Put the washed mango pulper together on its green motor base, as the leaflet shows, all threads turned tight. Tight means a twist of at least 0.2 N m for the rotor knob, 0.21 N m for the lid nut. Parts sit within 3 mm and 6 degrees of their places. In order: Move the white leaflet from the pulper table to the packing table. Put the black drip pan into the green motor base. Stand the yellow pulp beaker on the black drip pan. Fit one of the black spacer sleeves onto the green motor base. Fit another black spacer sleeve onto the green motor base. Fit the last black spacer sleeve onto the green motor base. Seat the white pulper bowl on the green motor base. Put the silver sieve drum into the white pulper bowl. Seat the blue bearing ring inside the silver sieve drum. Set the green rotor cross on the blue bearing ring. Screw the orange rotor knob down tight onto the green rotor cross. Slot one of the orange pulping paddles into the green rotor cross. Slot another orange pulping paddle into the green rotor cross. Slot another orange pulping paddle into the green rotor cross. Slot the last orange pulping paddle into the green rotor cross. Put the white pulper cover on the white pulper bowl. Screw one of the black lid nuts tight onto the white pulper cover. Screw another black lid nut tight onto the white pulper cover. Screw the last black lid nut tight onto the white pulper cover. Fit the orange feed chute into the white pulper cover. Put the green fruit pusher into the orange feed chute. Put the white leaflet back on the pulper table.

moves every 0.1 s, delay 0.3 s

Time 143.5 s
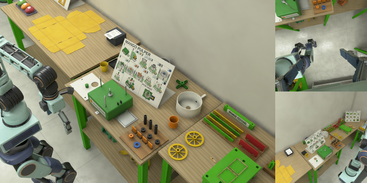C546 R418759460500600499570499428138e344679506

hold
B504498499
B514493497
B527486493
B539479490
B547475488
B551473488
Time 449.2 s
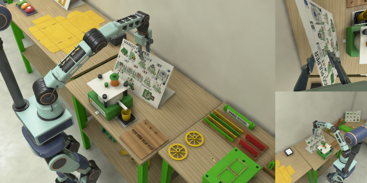C546 R515797628509599510434513426050e452717554

R498472500
R497472497
R492475491
R484477486
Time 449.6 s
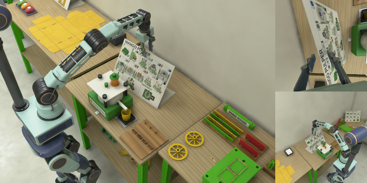C546 R518792631512598514434518427050e452719556

R475482479e484468474
R470487475e480466469
R473491476
R479493482
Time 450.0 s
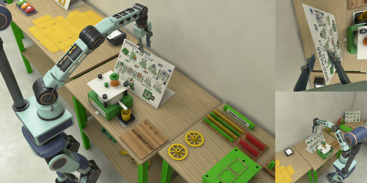C546 R513782627512598514435519427050e448711552

R489497491
hold
hold
hold
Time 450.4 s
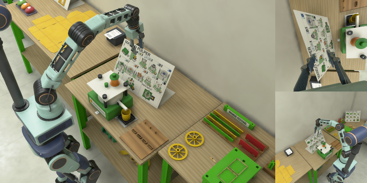C546 R502778618513598514435519427050e440699541

hold
hold
hold
hold
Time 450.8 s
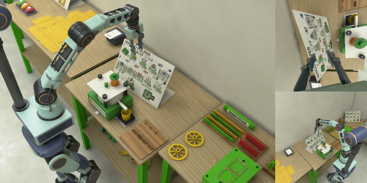C546 R502778618512598514435518427050e439698540

hold
hold
hold
hold
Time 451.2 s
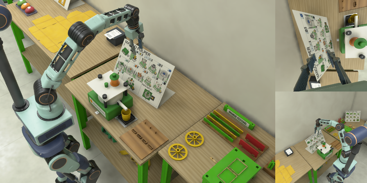C546 R502778618512598514435518427050e439698540

hold
hold
hold
hold
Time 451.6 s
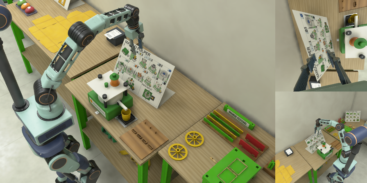C546 R502778618512598514435518427050e439698540

done
